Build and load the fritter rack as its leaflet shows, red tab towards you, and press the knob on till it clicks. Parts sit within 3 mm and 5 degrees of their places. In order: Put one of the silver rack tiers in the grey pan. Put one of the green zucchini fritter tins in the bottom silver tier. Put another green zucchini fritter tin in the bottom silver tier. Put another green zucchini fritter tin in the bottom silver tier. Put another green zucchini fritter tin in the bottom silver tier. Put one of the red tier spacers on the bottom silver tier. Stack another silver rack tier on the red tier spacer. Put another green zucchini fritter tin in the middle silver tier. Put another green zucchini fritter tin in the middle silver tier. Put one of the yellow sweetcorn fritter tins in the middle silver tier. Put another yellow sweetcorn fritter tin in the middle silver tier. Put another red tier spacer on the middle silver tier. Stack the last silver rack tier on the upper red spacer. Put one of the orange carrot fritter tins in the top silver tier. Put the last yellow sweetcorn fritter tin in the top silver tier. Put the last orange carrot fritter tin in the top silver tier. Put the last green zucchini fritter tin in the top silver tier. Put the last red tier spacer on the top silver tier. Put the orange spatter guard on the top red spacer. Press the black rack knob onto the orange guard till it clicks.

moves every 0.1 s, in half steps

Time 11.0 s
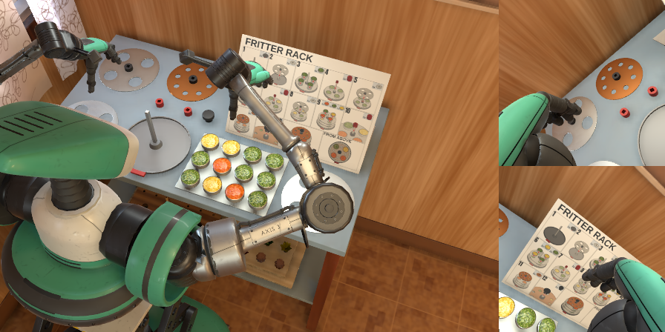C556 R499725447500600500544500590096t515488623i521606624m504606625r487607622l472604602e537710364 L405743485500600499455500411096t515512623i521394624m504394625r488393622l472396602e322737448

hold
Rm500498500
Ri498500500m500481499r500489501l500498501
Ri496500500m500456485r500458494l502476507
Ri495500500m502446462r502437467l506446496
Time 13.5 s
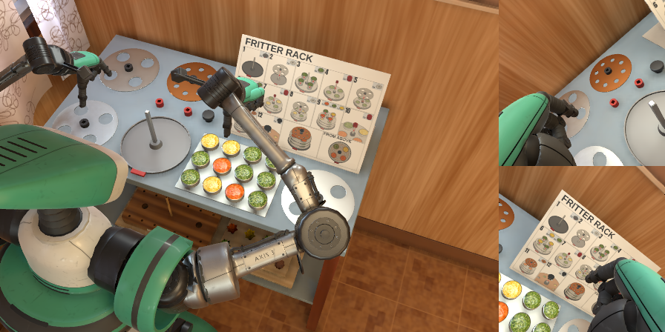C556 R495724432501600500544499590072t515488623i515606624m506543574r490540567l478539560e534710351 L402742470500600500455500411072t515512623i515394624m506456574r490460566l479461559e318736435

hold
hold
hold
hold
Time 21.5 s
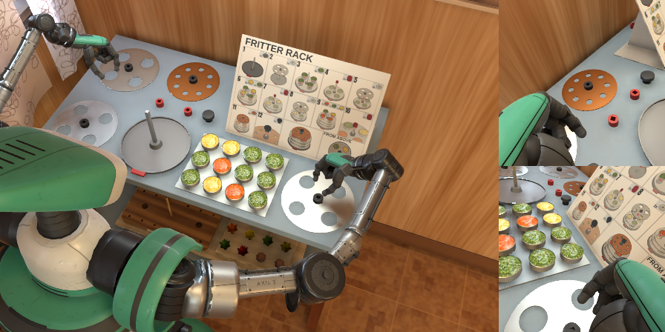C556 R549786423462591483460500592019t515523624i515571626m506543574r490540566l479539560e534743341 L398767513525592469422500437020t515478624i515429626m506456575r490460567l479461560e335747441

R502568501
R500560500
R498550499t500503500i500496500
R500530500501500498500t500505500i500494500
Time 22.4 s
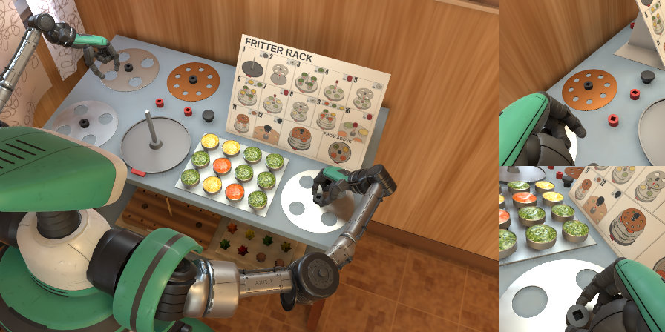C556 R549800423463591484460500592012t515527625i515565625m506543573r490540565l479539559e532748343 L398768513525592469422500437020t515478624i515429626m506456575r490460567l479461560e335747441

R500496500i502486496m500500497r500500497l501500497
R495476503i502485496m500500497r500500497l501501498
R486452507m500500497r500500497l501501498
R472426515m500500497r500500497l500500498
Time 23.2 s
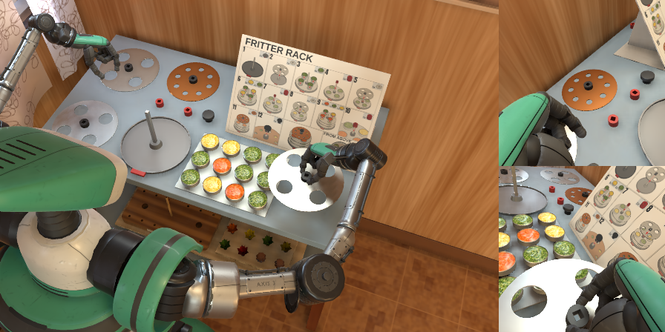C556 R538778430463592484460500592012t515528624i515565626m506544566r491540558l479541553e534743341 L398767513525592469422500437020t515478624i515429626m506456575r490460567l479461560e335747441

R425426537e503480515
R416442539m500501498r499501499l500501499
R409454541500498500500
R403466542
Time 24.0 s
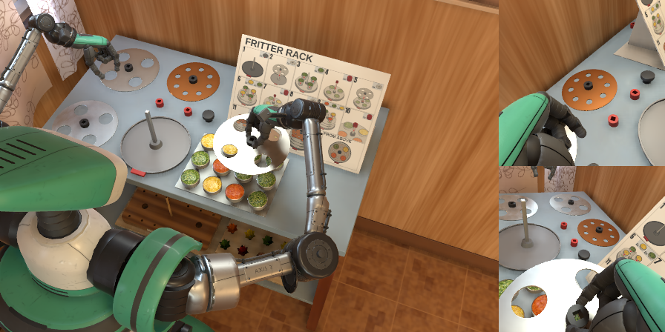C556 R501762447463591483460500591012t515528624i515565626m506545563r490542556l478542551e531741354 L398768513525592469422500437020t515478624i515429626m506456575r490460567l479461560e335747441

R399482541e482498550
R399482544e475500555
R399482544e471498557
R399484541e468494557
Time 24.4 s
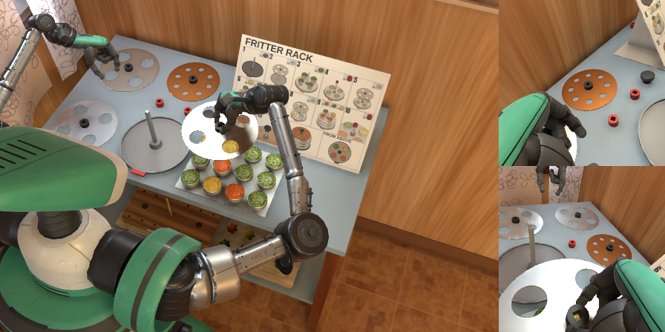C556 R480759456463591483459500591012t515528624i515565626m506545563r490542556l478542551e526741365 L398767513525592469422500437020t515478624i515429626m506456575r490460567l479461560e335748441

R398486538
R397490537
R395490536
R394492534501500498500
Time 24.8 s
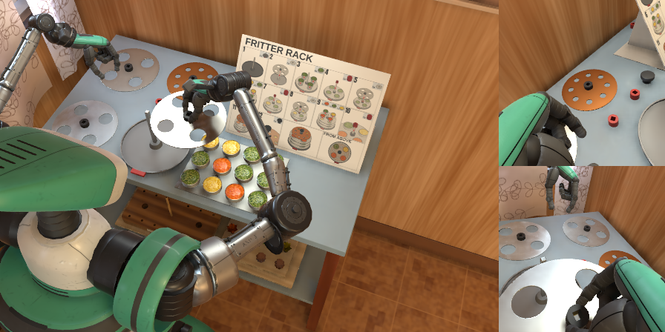C556 R459757464463591483459500591012t515528624i515565626m506545563r490542556l478542551e518740377 L398768513525592469422500437020t515478624i515429626m506456575r490460567l479461560e335748441

R395494533
R396496531
R403498529e447488545
R427506520e460492532
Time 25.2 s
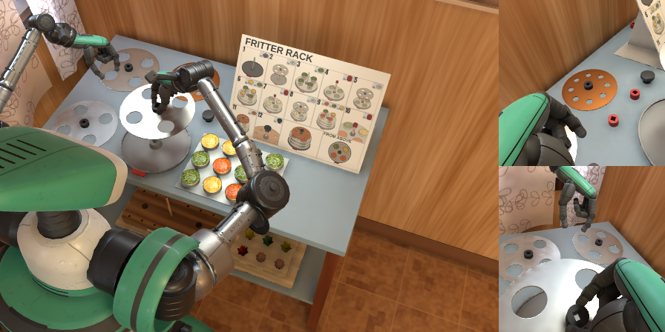C556 R438756471464592483459501591012t515528624i515565626m506545563r490542556l478542551e507738388 L398768513525592469422500437020t515478624i515429626m506456575r490460567l479461560e335748441

R454516511e475500518
R479512506
hold
hold
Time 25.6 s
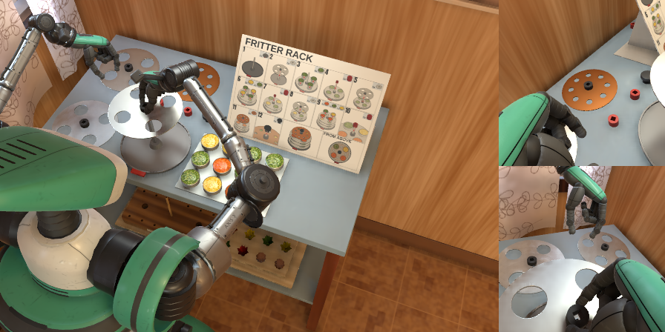C556 R431758473464592483459500591012t515528624i515565626m506545563r490542556l478542551e503738391 L398768513525592469422500437020t515478624i515429626m506456575r490460567l479461560e335748441

hold
R501498498
R501500498
R502504501
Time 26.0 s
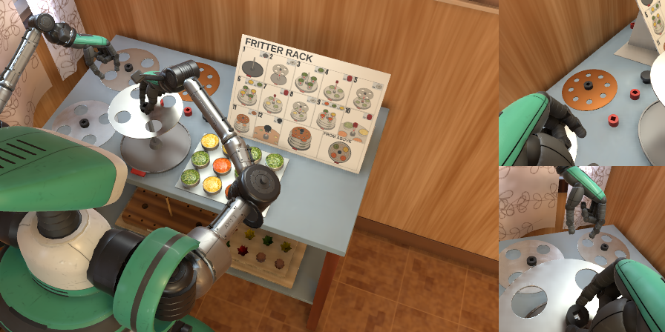C556 R432758473463592484459500591012t515528624i515565626m506545563r490542556l478542551e503738390 L398768513525592469422500437020t515478624i515429626m506456575r490460567l479461560e335748441

R502506501501502498500
R502508501501504498500
R502510501
R500512500
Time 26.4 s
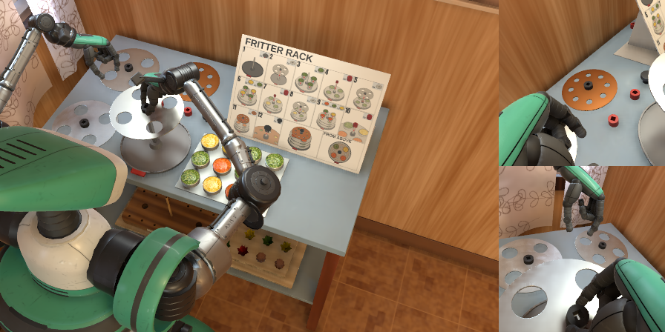C556 R432760473464592485461500592012t515528624i515565626m506545563r490542556l478542551e504739390 L398768513525592469422500437020t515478624i515429626m506456575r490460567l479461560e335748441

R500510500
R498508499
hold
R501500498
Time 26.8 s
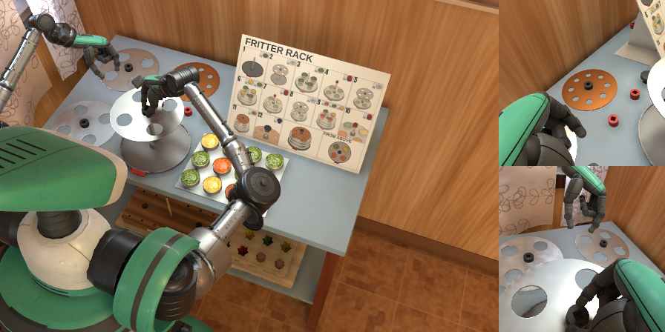C556 R432763473464592485461500592012t515528624i515565626m506545563r490542556l478542551e503740390 L398768513525592469422500437020t515478624i515429626m506456575r490460567l479461560e335748441

hold
hold
hold
hold
hold
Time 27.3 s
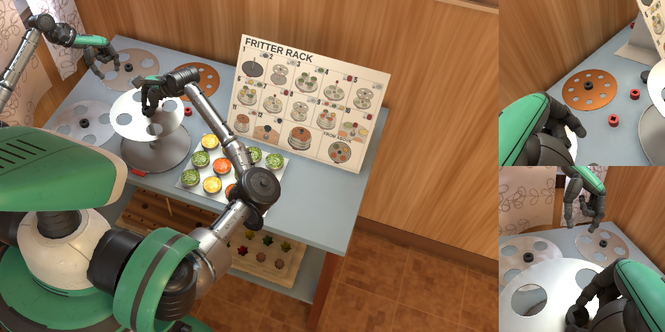C556 R432763473464592485461500592012t515528624i515565626m506545563r490542556l478542551e503740390 L398768513525592469422500437020t515478624i515429626m506456575r490460567l479461560e335748441

R501496498
hold
hold
hold
R501526498
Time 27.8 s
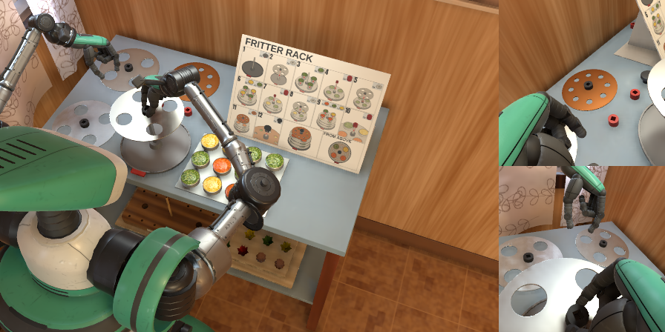C556 R432763473464592485461500592012t515528624i515565626m506545563r490542556l478542551e504740390 L398768513525592469422500437020t515478624i515429626m506456575r490460567l479461560e335748441

R501554498
R501576498
R501578498
R501580498e500530487
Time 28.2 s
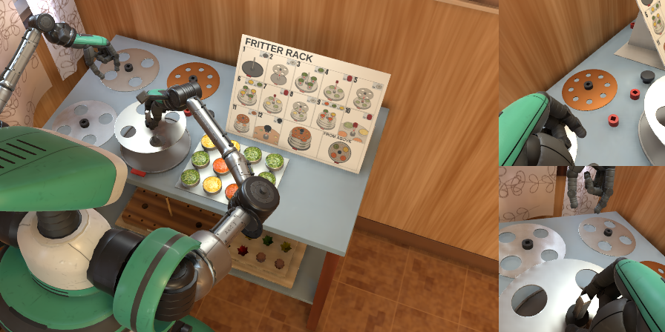C556 R432778473464592485461500592012t515528624i515565626m506545563r490542556l478542551e503746388 L398768513525592469422500437020t515478624i515429626m506456575r490460567l479461560e335748441

R501578498
R501572498
R501566498
R503548500
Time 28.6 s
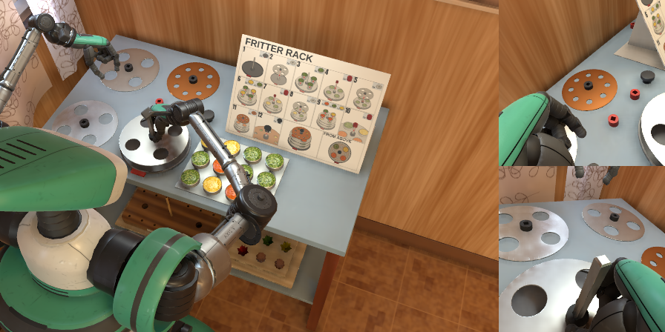C556 R432793473464592484461500592012t515528624i515565626m506545563r490542556l478542551e502752386 L398768513525592469422500437020t515478624i515429626m506456575r490460567l479461560e335748441

R501530498t501511497i501489497r500501500
R501514498t500504499i500496499
Rt500499500i500501500r500499500
Rt500498500r500499500
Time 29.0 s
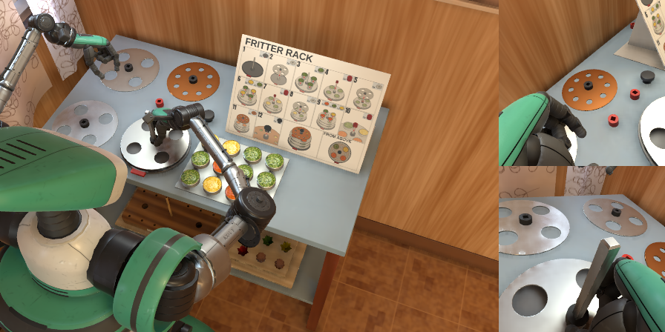C556 R432795473464592485461500592014t515527624i515567626m506545563r490542556l478542551e501754385 L398767513525592469422500437020t515478624i515429626m506456575r490460567l479461560e335748441

Rt500498500i500501500
Rt500497500i500502500
Rt500495500i500505500m500500502r500500501l500499501
Ri500505499m500499506r500499502l500500503
Ri500503499r500499506l500498505
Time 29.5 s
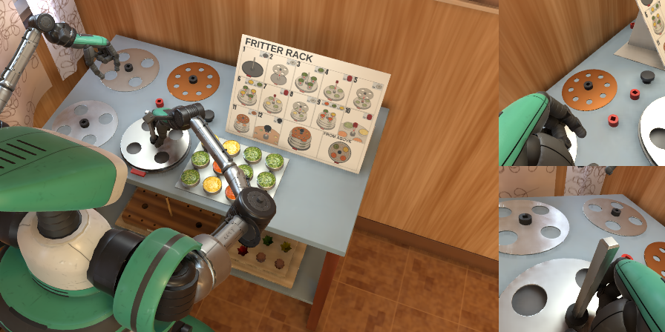C556 R432795473464592485461500592021t515522624i515572626m506544565r490541558l478541552e501754385 L398768513525592469422500437020t515478624i515429626m506456575r490460567l479461560e335748441

Rm500500506l500499503
R503490500503500497500m500500506l501498504
R508472499504500493500r500500502
R524468499507500485500t500494500i500506500r500500502l501499503
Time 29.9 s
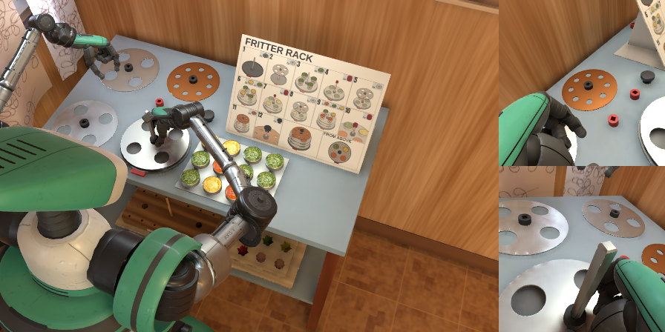C556 R433793473466593486461500592022t515521624i515573625m506543573r490540563l479539558e502753385 L398768513525592469422500437020t515478624i515429626m506456575r490460567l479461560e335748441

R548482498511500478500t500488500i500511500m500500501r500500502
R566496489512500473500t500488500i500511500r500500502
R572496476511500471500e549476473
R570490459513498469500
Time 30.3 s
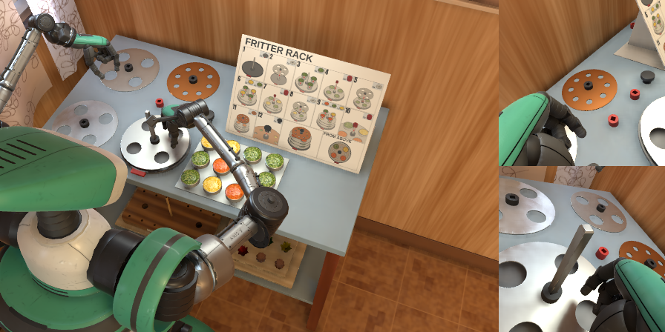C556 R445791471483598493461499592040t515509624i515585625m506543574r490540565l479539559e510749382 L398768513525592469422500437020t515478624i515429626m506456575r490460567l479461560e335748441

R567482447514498467500
R564482441514498467500
R563488443513498469500
R557502453510500472500
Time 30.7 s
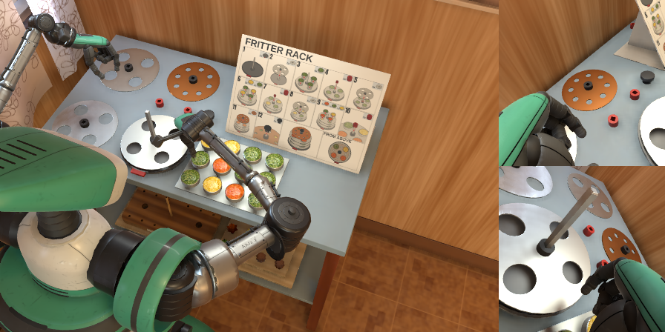C556 R460788460506600504460499591041t515508624i515586625m506543574r490540566l479539559e521744372 L398767513525592469422500437020t515478624i515429626m506456575r490460567l479461560e335748441

R541516469507500479500
R521518484503498487500
R508510494
R501502498500500497500
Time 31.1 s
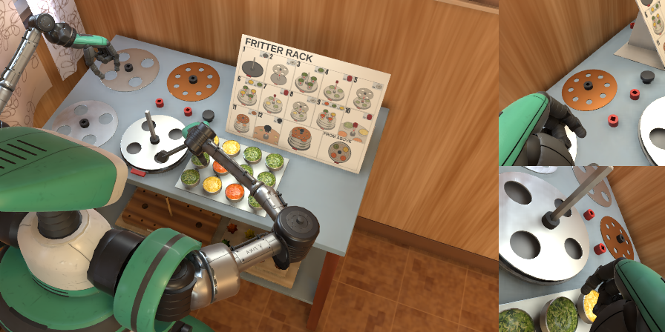C556 R466790456516598507459500591041t515508624i515586625m506543574r490540566l479539559e524744367 L398768513525592469422500437020t515478624i515429626m506456575r490460567l479461560e335748441

hold
R500498500
R500508500t500502500i500498500
R500522500
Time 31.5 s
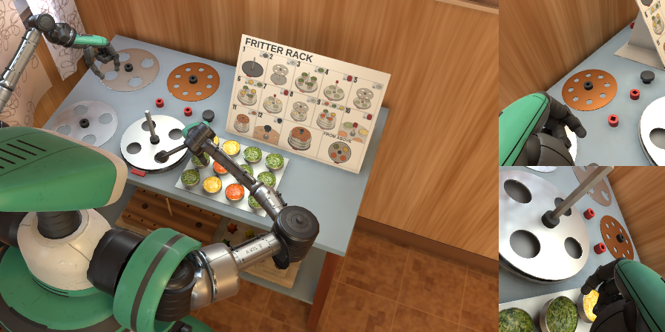C556 R466791456516598507459500591041t515508624i515585625m506543574r490540566l479539559e524745367 L398767513525592469422500437020t515478624i515429626m506456575r490460567l479461560e335748441

R497534500
R497534500e497508497
R498526499t500504500i500494500
R500514500
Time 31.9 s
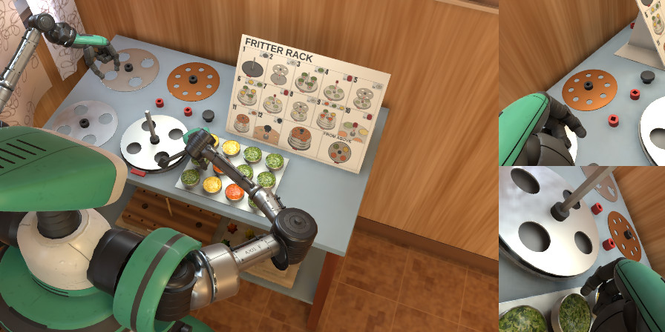C556 R465797456516598507459500591037t515511624i515582625m506543574r490540566l479539559e523746367 L398767513525592469422500437020t515478624i515429626m506456575r490460567l479461560e335747441

R500508500t500504500i500495500
Rt500499500i500499500
Rt500504500i500496500
Rt501510499i501490499m500500497r500500497l500501498
Rt501515498i501486498l501500497
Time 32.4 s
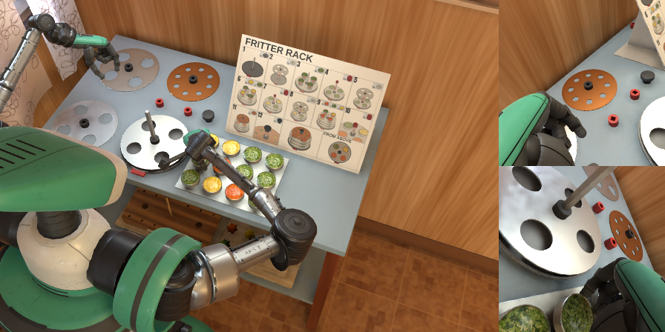C556 R465798456516598507459500591032t515513624i515578625m506543573r490540565l479539559e523747367 L398768513525592469422500437020t515478624i515429626m506456575r490460567l479461560e335747441

R497488497m500500497r500500497l501500497
R491468498t501516498i502485498m500500497r500500497l501500498
R470454496i502485498m500500497r500500497l500500498
R438454490m500500497r500500497l500500498
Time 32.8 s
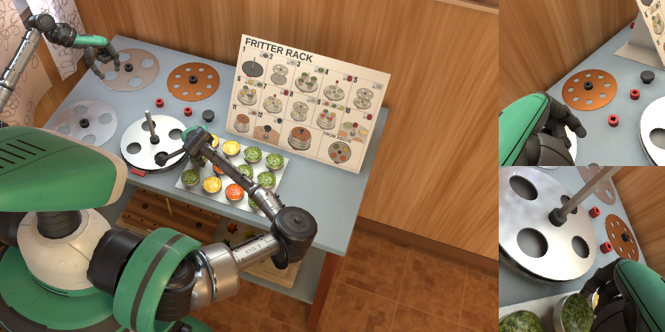C556 R463793456516598507459500591031t515514624i516577625m506544569r491540561l479539555e523745368 L398767513525592469422500437020t515478624i515429626m506456575r490460567l479461560e335747441

R411464486m500500497r500500497l500500498
R395472489
R390484492m500500497r499501498l500501498e445500563
R389496496
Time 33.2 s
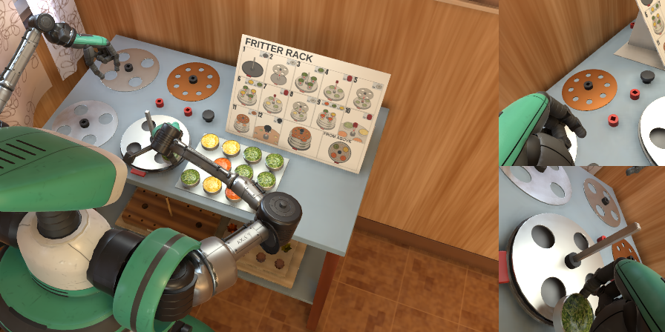C556 R443788454516598507459500591031t515514624i516577625m506544565r490540558l479540553e514746379 L398768513525592469422500437020t515478624i515429626m506456575r490460567l479461560e335747441

R389506502
R388512506t501515498m500501498r500501499l500501499
R405512520501500498500
R433504546
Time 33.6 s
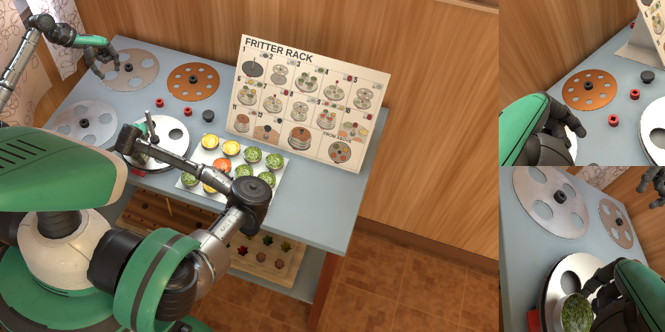C556 R421790456517598507459501591032t515514624i516577625m506544563r490541557l478541551e498748390 L398767513525592469422500437020t515478624i515429626m506456575r490460567l479461560e335748441

R464502559m500501500r500502499l500501499
R485510553e468492517
R498512534
R503506515
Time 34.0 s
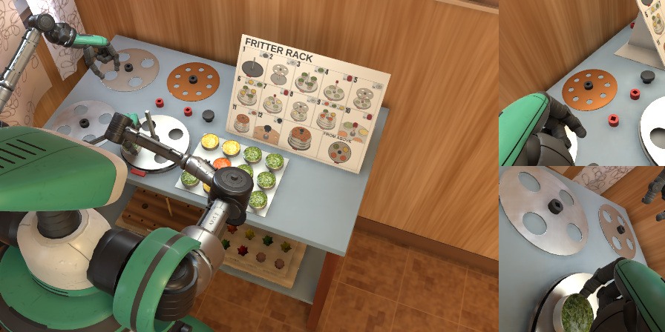C556 R416792466517598507460501591032t515514624i516577625m506545563r490543556l478542551e490747395 L398768513525592469422500437020t515478624i515429626m506456575r490460567l479461560e335748441

hold
hold
hold
R499506502
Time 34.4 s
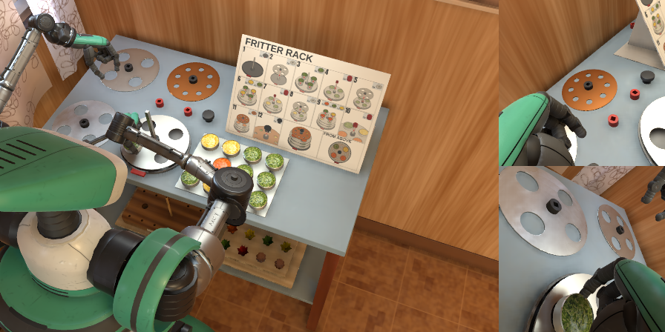C556 R416792466517598507459500591032t515514624i516577625m506545563r490543556l478542551e490747395 L398768513525592469422500437020t515478624i515429626m506456575r490460567l479461560e335748441

R499514502
R497516500
R498512499t501511499i501489499
R500506500t500504500i500496500
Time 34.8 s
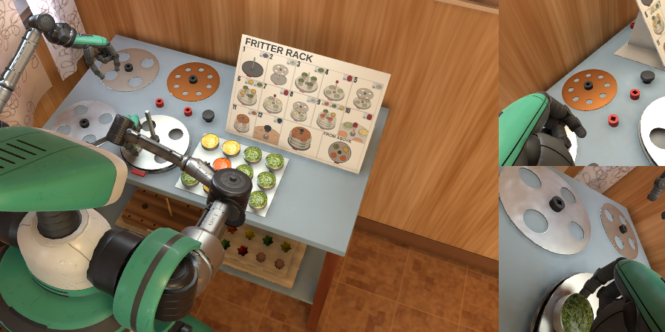C556 R416795466517598507459500591032t515514624i516577625m506545563r490543556l478542551e489748394 L398768513525592469422500437020t515478624i515429626m506456575r490460567l479461560e335748441

Rt500499500i500501500
Rt500499500i500501500
R501500498t500498500i500502500
Rt500498500i500502500
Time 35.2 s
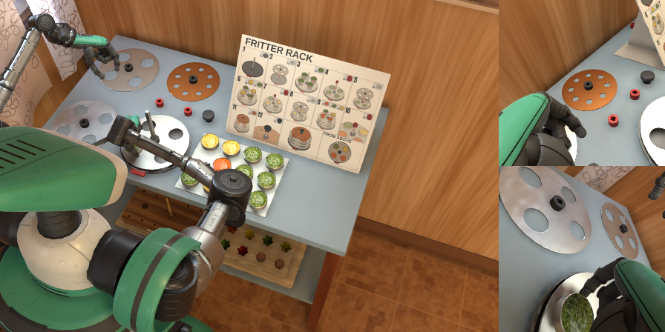C556 R416795466517598507459500591036t515512624i515580626m506545563r490543556l478542551e489748394 L398768513525592469422500437020t515478624i515429626m506456575r490460567l479461560e335748441

Rt500495500i500506500m500499502r500499501l500499501
Rt500496500m500499505r500499502
Rm500500506r500498506l501498505
R500492497m500500506r500499504l501499504
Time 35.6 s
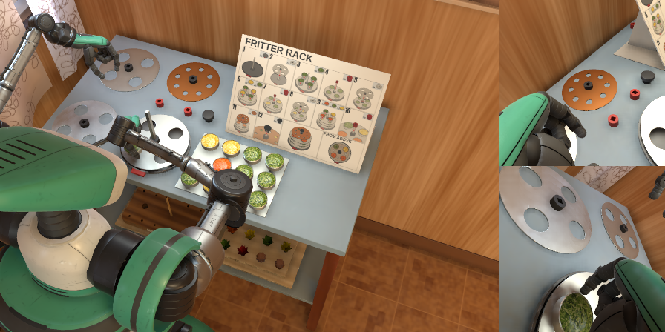C556 R416795466517598507459500591042t515508624i515585626m506545568r490541560l478540554e489748394 L398768513525592469422500437020t515478624i515429626m506456575r490460567l479461560e335748441

R499472492499502502500m500500505r500497504l501499506
R502458476498504506500m500499505r500498503
R505458447497506510500r500499503l500499503
R517468429497510513500
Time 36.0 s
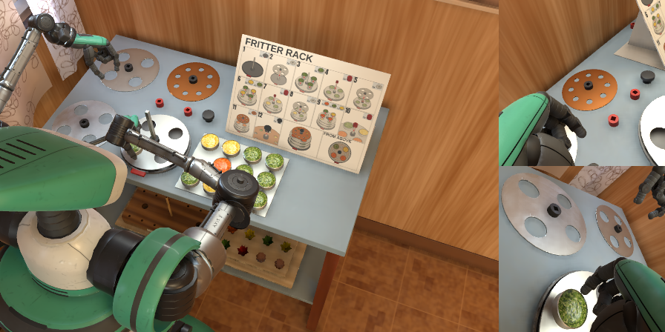C556 R416788459512599506462499593042t515507624i515585626m506544574r490539564l479539559e493748393 L398768513525591469422500437020t515478624i515429626m506456575r490460567l479461560e335748441

R542480431496512515500r500500502l500500501e566508461
R570490449493514518500r500501501
R595500470492514519500r500501501
R608506483492514519500r500501501
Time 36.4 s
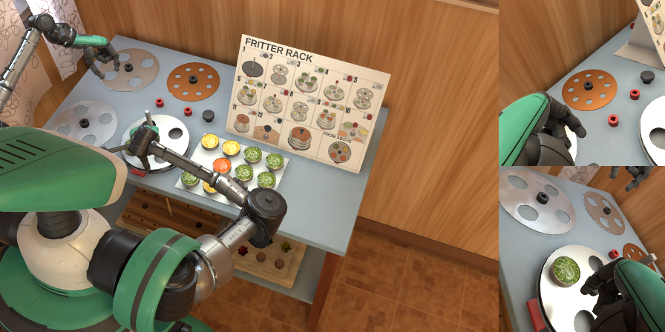C556 R431786450500600502472498596042t515507624i515585626m506544574r490540565l478539560e508750383 L398768513525592469422500437020t515478624i515429626m506456575r490460567l479461560e335748441

R610508480493514518500
R608510470494514516500e575498409
R604510462494512516500e569492404
R592510464496510515500e555490411
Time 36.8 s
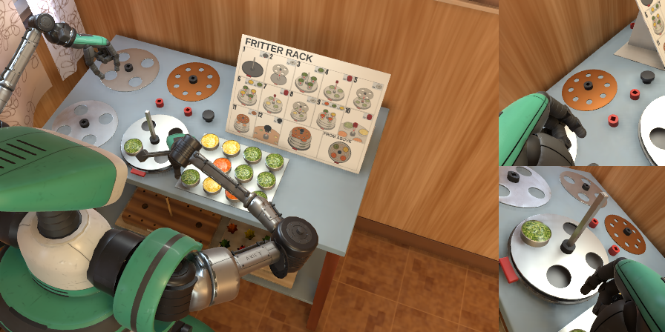C556 R453788443488599499481499598042t515507624i515585626m506544574r490540566l478539560e523750364 L398768513525592469422500437020t515478624i515429626m506456575r490460567l479461560e335748441

R567518472495508512500
R541518485496506507500
R518512494
hold
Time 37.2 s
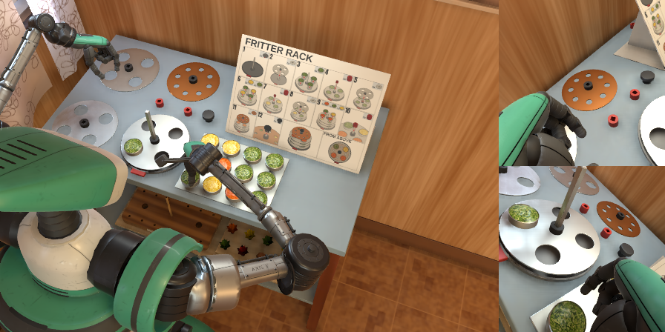C556 R460791440483599498484500599042t515507624i515585626m506544574r490540566l478539560e528750354 L398767513525592469422500437020t515478624i515429626m506456575r490460567l479461560e335748441

hold
hold
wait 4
R497514500
R494530501t500505500i500495500m500500499
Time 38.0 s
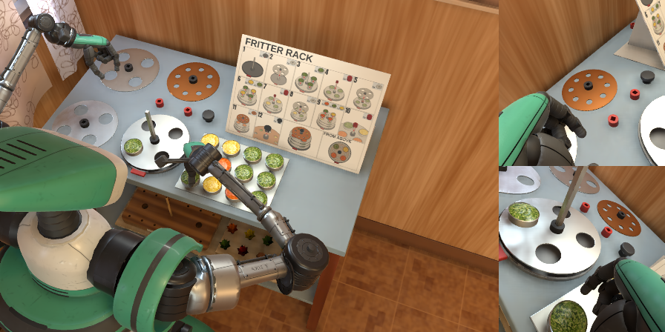C556 R460793440484599498484500599042t515508624i515585626m506544574r490540566l478539560e528750354 L398767513525592469422500437020t515478624i515429626m506456575r490460567l479461560e335748441

R496536499t500502500i500498500m499500500
R497530500t500503500i500497500m499500500
R500520500t500508500i500493500m500500498r500500498l501500498
R500512500t500504500i500495500m501500500r499500500l501500500
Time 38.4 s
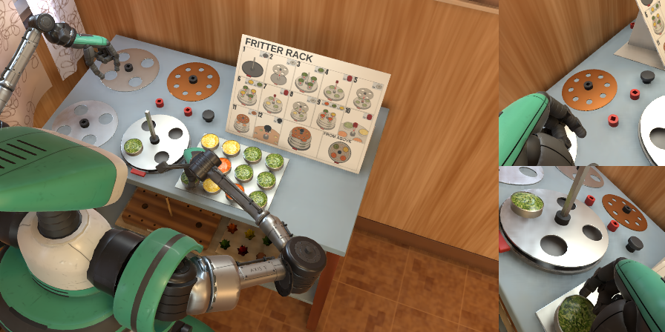C556 R459798440483599498484500599033t515513625i515579626m506544573r490540565l479539559e527753353 L398768513525592469422500437020t515478624i515429626m506456575r490460567l479461560e335748441

Rt500503500i500495500r500500501
Rt500503500m500500501r500500501
Rt500509499i500490499m500500498r500500498l500500498
Rt500514498i501486498m500500497r500500497
R500496500m500500497r500500497l501500497
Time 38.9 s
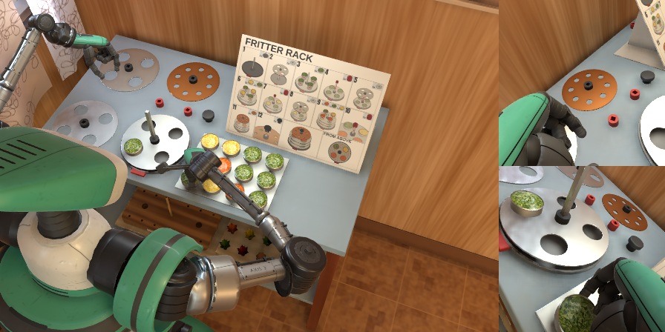C556 R459799440484599498484500599031t515515624i515578626m506544571r490540564l479539557e527753353 L398768513525592469422500437020t515478624i515429626m506456575r490460567l479461560e335748441

R498478506t501516498i502484497m500500497r500500497
R492458519t501515498m500500497r500500497l501500498
R480452549m500500497r500500497l500500498
R471462580
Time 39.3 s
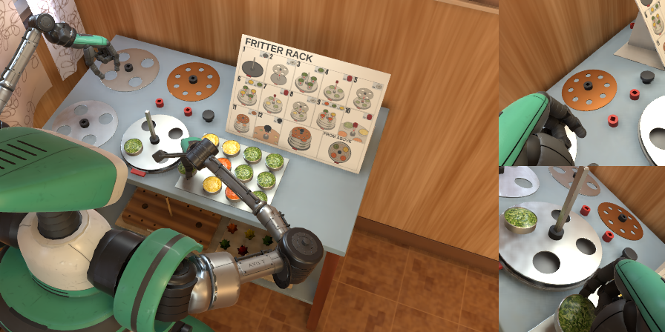C556 R457791447483599498484500599031t515514624i515577625m506544568r490540560l479539555e526752358 L398767513525592469422500437020t515478624i515429626m506456575r490460567l479461560e335748441

R466474601m500500497r500501497l500500498e450490591
R465482611e442488592
R465490611m500500497l500501498e433488587
R465498606m500501498r499501498e429490579
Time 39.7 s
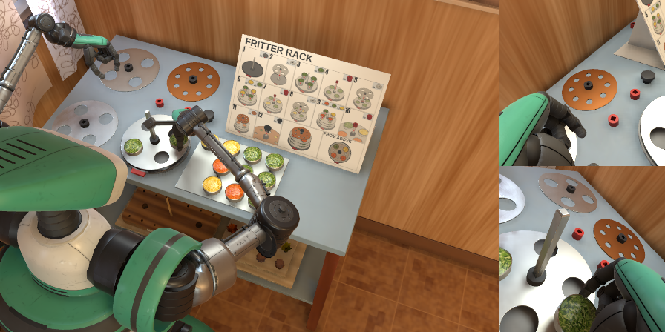C556 R450789469483599496484501599031t515514624i516577625m506544564r490541558l479540552e514750377 L398768513525592469422500437020t515478624i515429626m506456575r490460567l479461560e335748441

R471508582
R479518553
R492514525504502498500m500501499r500502499l500501499
R499506507
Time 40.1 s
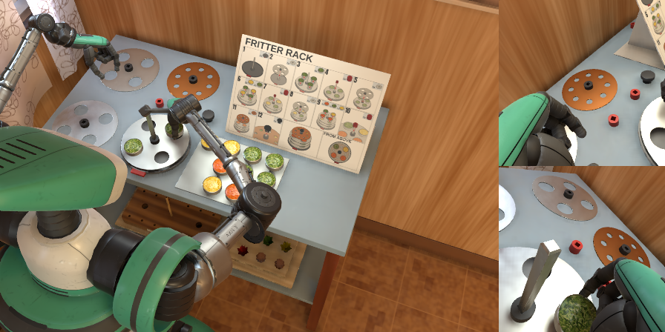C556 R446791479484599497484500599032t515514624i516577625m506545563r490542556l478541551e504749386 L398768513525592469422500437020t515478624i515429626m506456575r490460567l479461560e335748441

hold
hold
R499508502
R497514503
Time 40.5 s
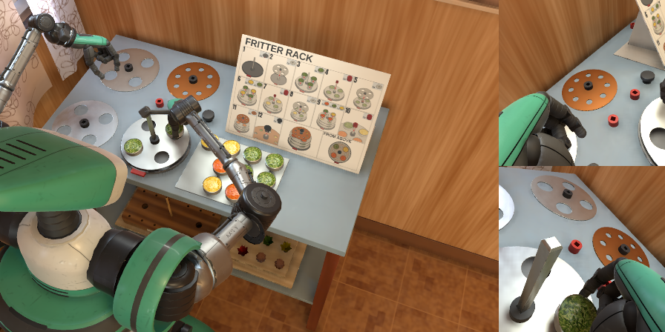C556 R446792479484599498485499599032t515514624i516577625m506545563r490543556l478541551e504750385 L398767513525592469422500437020t515478624i515429626m506456575r490460567l479461560e335748441

R499516502
R500514500t501512499i501489499
R498510499t500504500i500496500
R498504499t500499500i500501500
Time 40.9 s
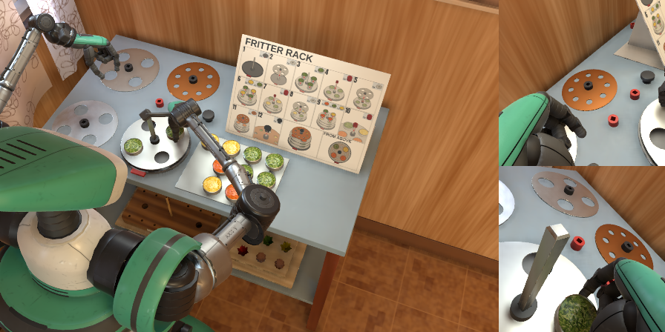C556 R446795480484599498485499599033t515514625i515578626m506545563r490543556l478541551e504751385 L398768513525592469422500437020t515478624i515429626m506456575r490460567l479461560e335748441

Rt500499500i500501500
R500500500t500498500i500501500
Rt500498500i500502500
Rt500495500i500506500m500499502r500499501l500499501
Rm500499505r500499502l501498503
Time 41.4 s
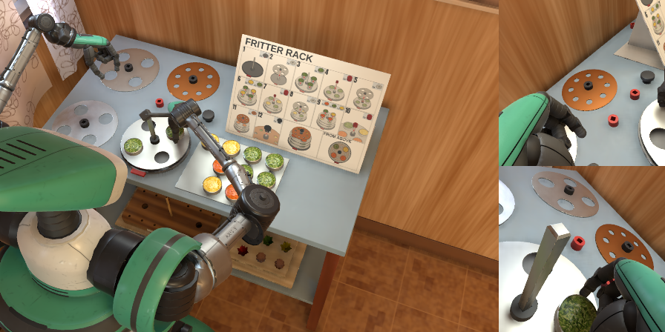C556 R446795480484599498485499599038t515510625i515582626m506545563r490543556l478541551e504751385 L398768513525592469422500437020t515478624i515429626m506456575r490460567l479461560e335748441

Rm500500506r500498506l501499505
R501494498t501499500m500500506r500499504l500499504
R508476494500498500500m500500505
R521462487500494500500m500499505r500498503l500500502
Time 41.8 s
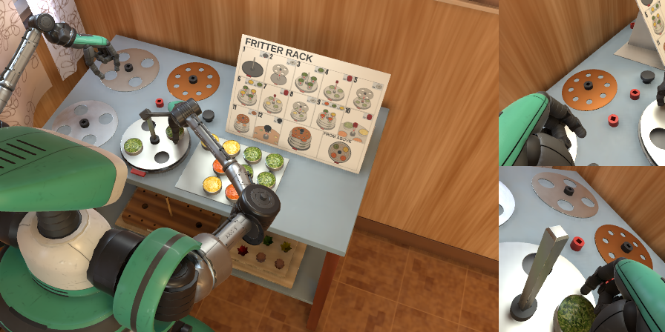C556 R446793479484599498484499599043t515507625i515585626m506544571r490541561l478539556e504751385 L398768513525592469422500437020t515478624i515429626m506456575r490460567l479461560e335748441

R551468472500492500500t500501500r500498503
R577484457499490502500r500499503l501500502
R591496446499488502500e568494437
R594500440499486502500r500501501l500500502
